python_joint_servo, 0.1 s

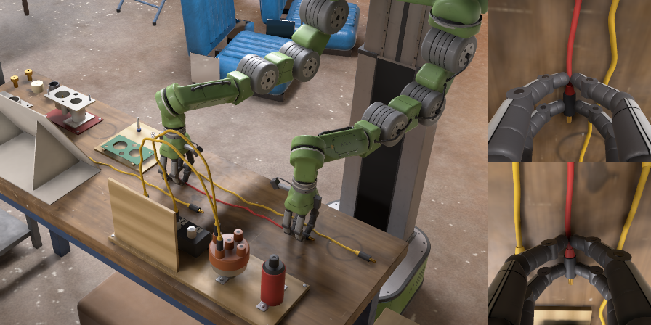R joints 12 37 47 18 47 -129 33, 650 -311 16, 0 1 -100, 100 4 0, 0, tips 19 -9 148, 18 8 148, -18 12 145, -18 -11 145. L joints -11 31 50 26 51 -135 64, 635 84 15, 0 -2 -100, -100 -4 0, 0, tips 18 8 147, 18 -8 147, -18 -12 145, -18 12 145. Torso joints 584. Base. Camera 1765 708 1192, -65 -46 -60, -59 81 1
right.servo_j([0.203, 0.652, 0.825, 0.321, 0.824, -2.251, 0.574])
right.gripper.move(0.000)
right.move_thumb(0.019, -0.009, 0.148)
right.move_index(0.018, 0.008, 0.148)
right.move_middle(-0.018, 0.012, 0.145)
right.move_ring(-0.018, -0.011, 0.145)
left.servo_j([-0.194, 0.544, 0.865, 0.456, 0.896, -2.353, 1.113])
left.gripper.move(0.000)
left.move_thumb(0.018, 0.008, 0.147)
left.move_index(0.018, -0.008, 0.147)
left.move_middle(-0.018, -0.012, 0.145)
left.move_ring(-0.018, 0.012, 0.145)
torso.move(0.584)
base.move(0.000, 0.000, 0.000)

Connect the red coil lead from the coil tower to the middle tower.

right.servo_j([0.202, 0.650, 0.830, 0.319, 0.826, -2.256, 0.577])
right.move_thumb(0.019, 0.032, 0.116)
right.move_index(0.018, -0.045, 0.097)
right.move_middle(-0.018, -0.035, 0.105)
right.move_ring(-0.018, 0.036, 0.105)
left.servo_j([-0.196, 0.548, 0.867, 0.451, 0.898, -2.357, 1.115])
left.move_thumb(0.018, -0.032, 0.116)
left.move_index(0.018, 0.043, 0.098)
left.move_middle(-0.018, 0.036, 0.105)
left.move_ring(-0.018, -0.036, 0.105)
